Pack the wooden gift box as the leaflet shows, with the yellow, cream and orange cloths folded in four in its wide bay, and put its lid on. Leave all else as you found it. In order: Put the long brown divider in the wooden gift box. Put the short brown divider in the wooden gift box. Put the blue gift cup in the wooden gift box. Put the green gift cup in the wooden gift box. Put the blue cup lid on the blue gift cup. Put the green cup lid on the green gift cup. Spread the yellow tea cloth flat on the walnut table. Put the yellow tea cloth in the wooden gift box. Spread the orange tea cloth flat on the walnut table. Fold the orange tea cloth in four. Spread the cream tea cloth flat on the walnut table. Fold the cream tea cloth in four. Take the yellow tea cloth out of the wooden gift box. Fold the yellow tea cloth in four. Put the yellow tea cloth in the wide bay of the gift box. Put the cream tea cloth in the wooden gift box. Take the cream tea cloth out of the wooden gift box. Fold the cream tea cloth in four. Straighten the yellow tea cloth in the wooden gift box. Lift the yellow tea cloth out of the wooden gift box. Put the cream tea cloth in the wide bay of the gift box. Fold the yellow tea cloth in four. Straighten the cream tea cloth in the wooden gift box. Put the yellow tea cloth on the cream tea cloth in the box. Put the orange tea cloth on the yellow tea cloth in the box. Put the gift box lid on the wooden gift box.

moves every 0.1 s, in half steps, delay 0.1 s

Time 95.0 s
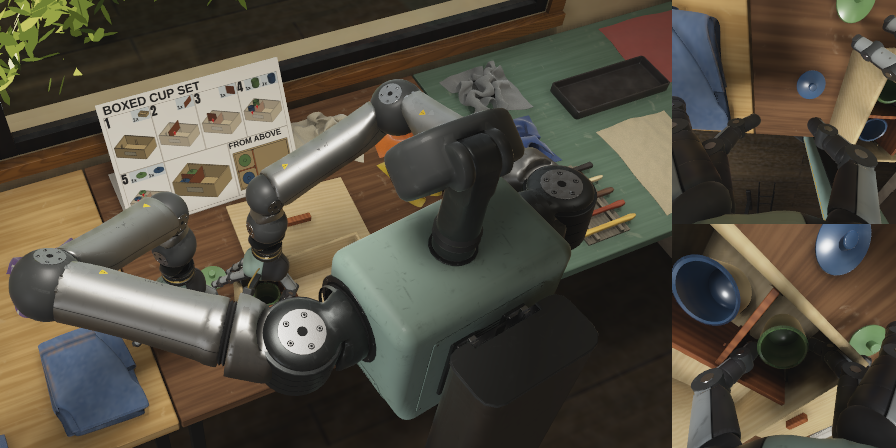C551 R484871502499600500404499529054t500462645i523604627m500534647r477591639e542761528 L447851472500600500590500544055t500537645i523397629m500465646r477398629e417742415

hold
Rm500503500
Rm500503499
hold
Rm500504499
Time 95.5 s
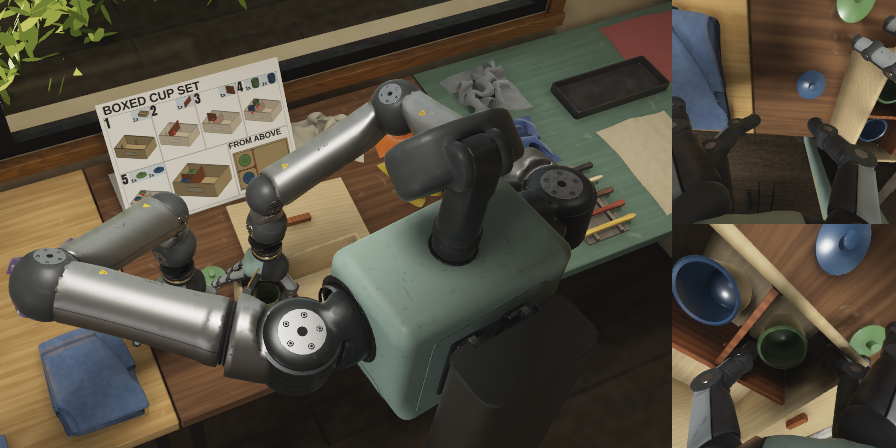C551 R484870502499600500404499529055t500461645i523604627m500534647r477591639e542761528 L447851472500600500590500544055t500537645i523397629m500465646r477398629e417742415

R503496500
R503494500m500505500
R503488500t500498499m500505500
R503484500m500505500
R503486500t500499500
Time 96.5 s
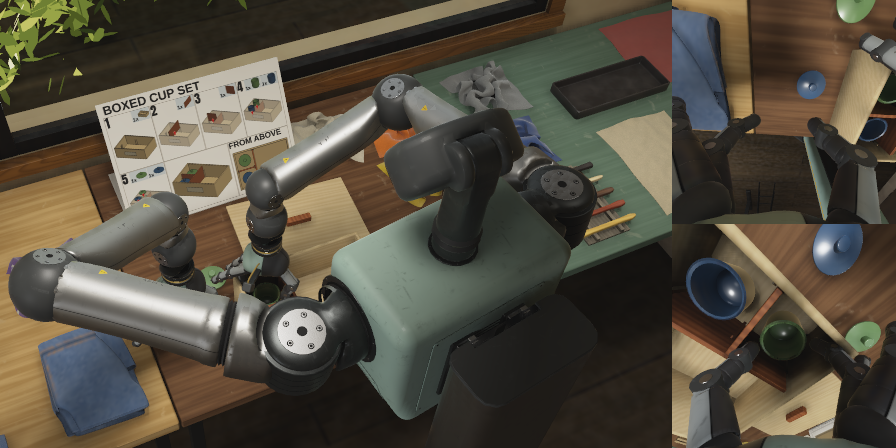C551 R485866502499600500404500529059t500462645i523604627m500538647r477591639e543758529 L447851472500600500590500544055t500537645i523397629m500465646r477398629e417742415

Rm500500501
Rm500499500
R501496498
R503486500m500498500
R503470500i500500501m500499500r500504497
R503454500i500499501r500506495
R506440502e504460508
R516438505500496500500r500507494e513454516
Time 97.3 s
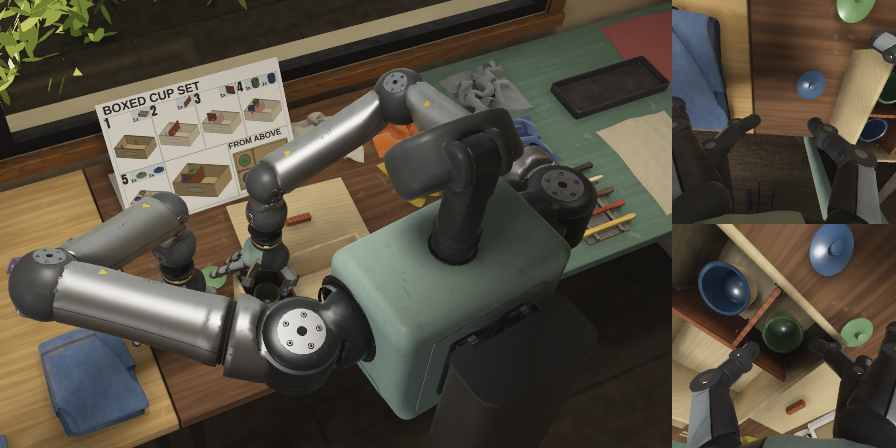C551 R485859502499600500404499530057t500462645i523604628m500537647r477594636e544752531 L447851472500600500590500544055t500537645i523397629m500465646r477398629e417742415

R533440513501492498500i500500501r500507494
R556460526501486498500
R574480535500480500500
R585492541500478500500
R587492541500478500500r500501499e576480539
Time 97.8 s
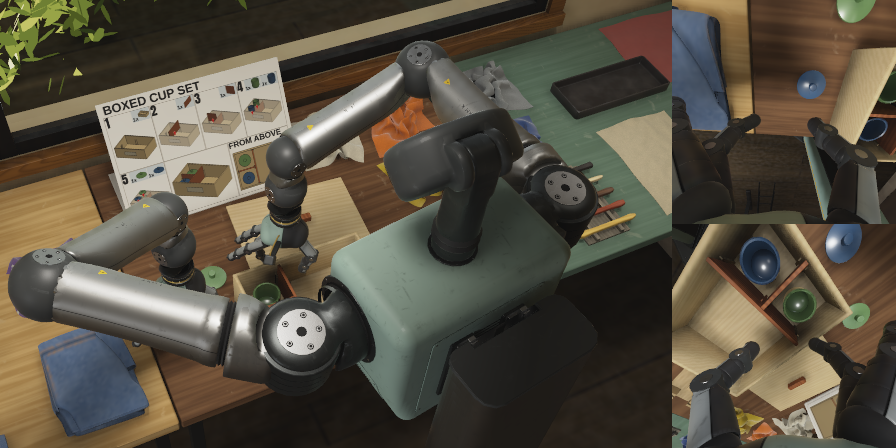C551 R498848508499600500402499517057t500462645i523603629m500537647r477601630e559744541 L447851472500600500590499544055t500537645i523397629m500465646r477398629e417742415

R589492539498478499500e580478535
R587492541498478499500e579482529
R586494540500478500500
R587494541501478498500
R589496542501478498500
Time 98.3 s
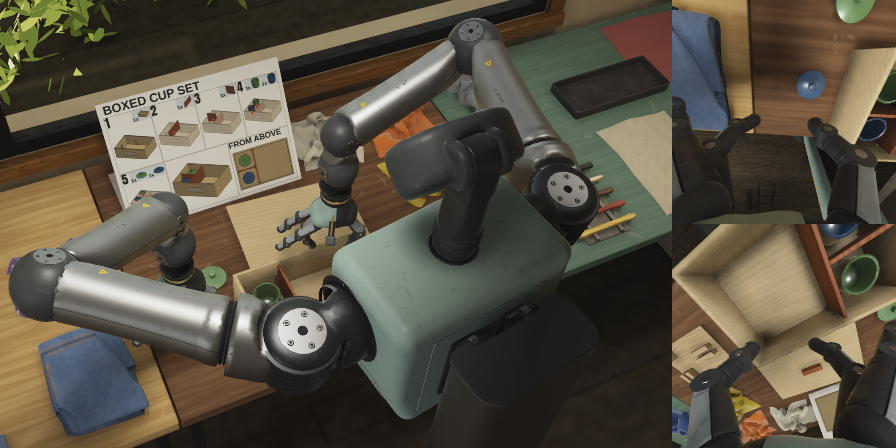C551 R519846518499600500400499498057t500462645i523603629m500537647r477602629e577740548 L447850472500600500590499544055t500537645i523397629m500465646r477398629e417742415

R585492541500478500500
R587492541500476500500e593486505
R586494540501476498500e591486501
R586492540501478498500e593492495
R586492540501478498500e597496490
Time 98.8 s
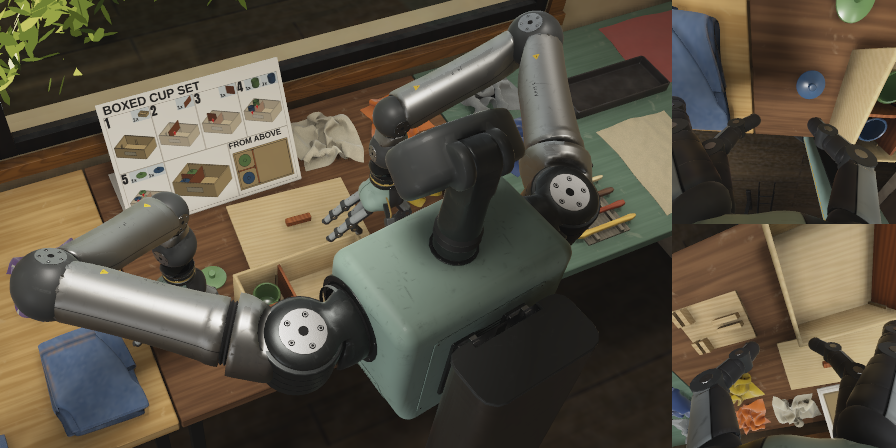C551 R545845531499600500403499474057t500462645i523603629m500537647r477602629e609736550 L448850472500600500590500544055t500537645i523397629m500465646r477398629e417742415

R578494536500480500500e588498485
R568494530500484500500e572502483
R554496525501486498500e560512486
R545496520501488498500e554522487
R533496516501492498500
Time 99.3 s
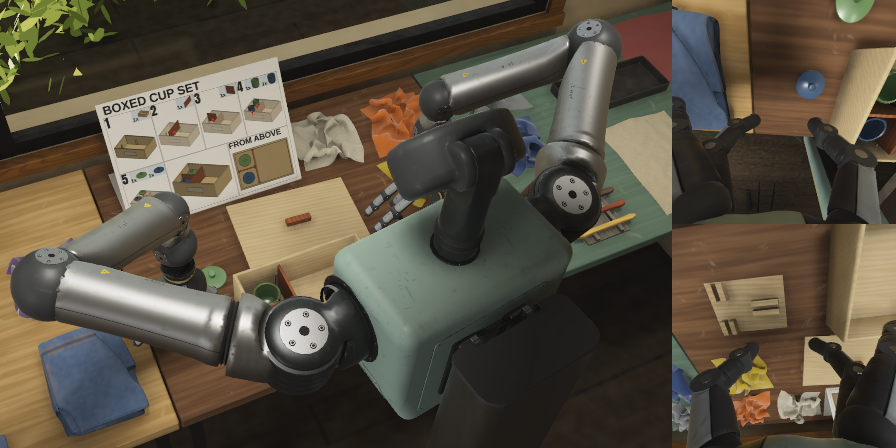C551 R564843540499600500409499458057t500462645i523603629m500537647r477602629e631739545 L448850472500600500590500544055t500537645i523397629m500465646r477398629e417742415

R525498510501494498500
R512498504
R503498500
R501498498500500500500
hold
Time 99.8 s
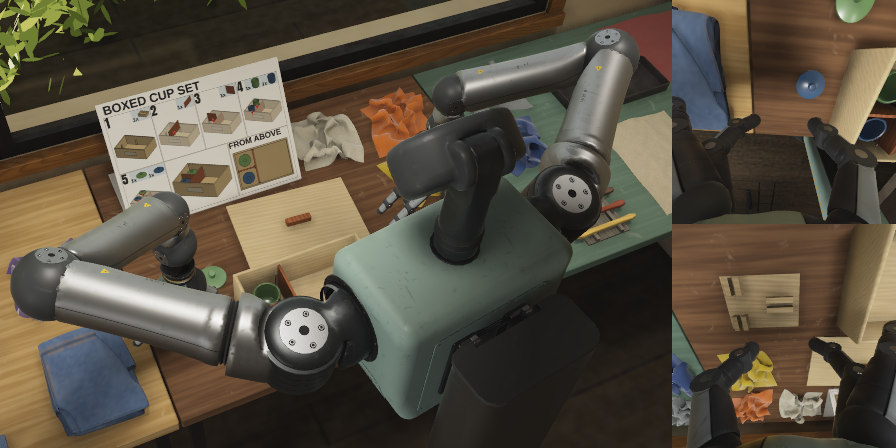C551 R568843542500600500411500455057t500462645i523603629m500537647r477602629e634740544 L448851472500600500590500544055t500537645i523397629m500465646r477398629e417742415

hold
hold
hold
R498498499
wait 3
L504504501t500497500m500503500
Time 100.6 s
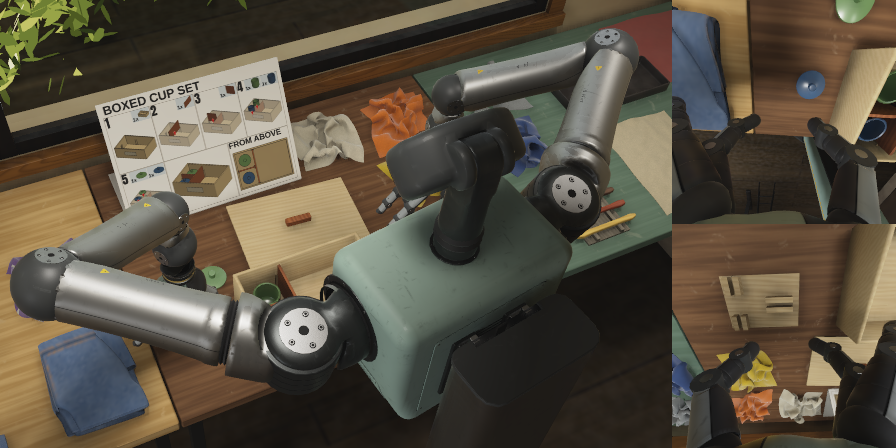C551 R568843542500600500411500455057t500462645i523603629m500537647r477602629e634739544 L448850472500600500590500544055t500537645i523397629m500465646r477398629e417742415

L509510505t500493500m500507500
L513518510t500490500m500510500
L517524514t500495500m500503500
L523532516t500496499i500502502m500506499r500501501
L525536520502498501500t500499500i500500501m500501500r500499500
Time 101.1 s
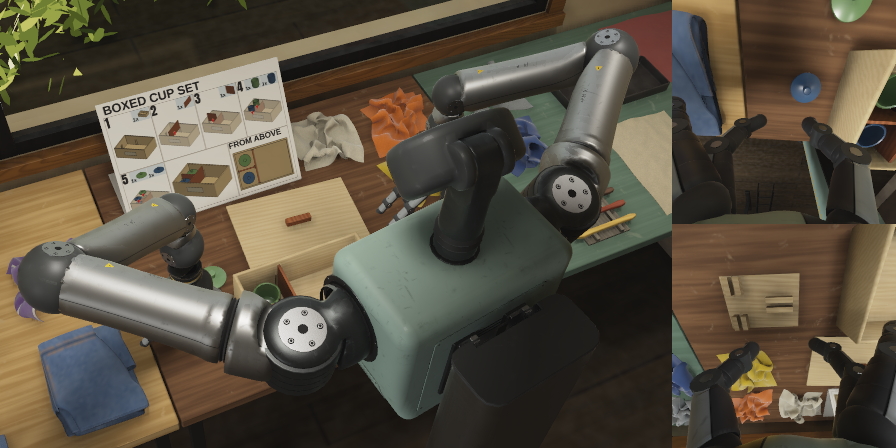C551 R568843542500600500411500455057t500462645i523603629m500537647r477602629e634739544 L452856475500600500590500544040t500530645i523398629m500472646r477398629e418746421

L527538521t500496500m500505500
R500498497 L525538520t500496500
L525540517t500498500m500500501
L520540513500498500500t500497500m500505499r500502501
L512540507t500499500m500501500r500501500
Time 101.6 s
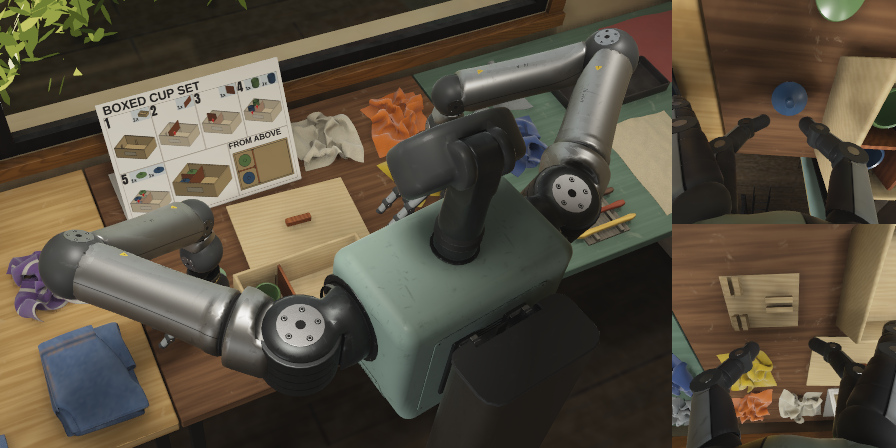C551 R568843542500600500411499455057t500462645i523603629m500537647r477602629e634739544 L458867480500600500589500545033t500527645i523399631m500476647r477397629e421752430

L505536504m500503499
L503532500t500496499i500500499m500507498r500501501
L501526498t500499500i500498498m500499500r500499500
L500518497i500497497m500498501
L501512498i500496496r500499499
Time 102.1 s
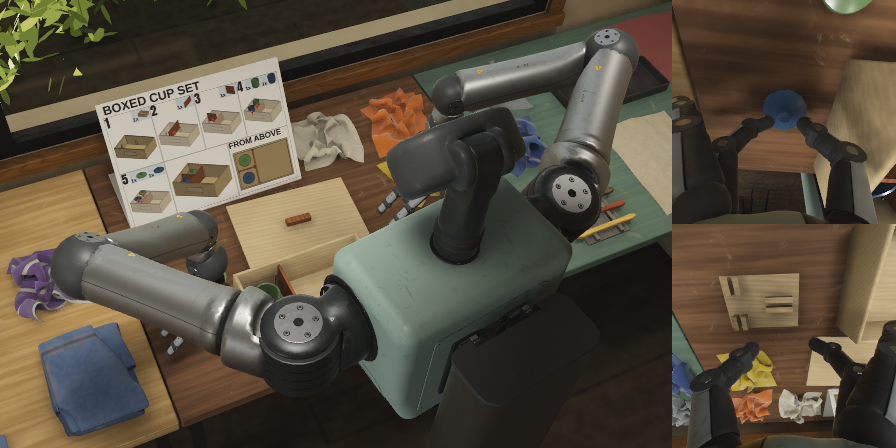C551 R568843542500600500411499455057t500462645i523603629m500537647r477602629e634739544 L459876481500600500589500545027t500524644i523400632m500479646r477397629e423759434

L501506498
Li500496496
Li500496496
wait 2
L498504499
L498512499
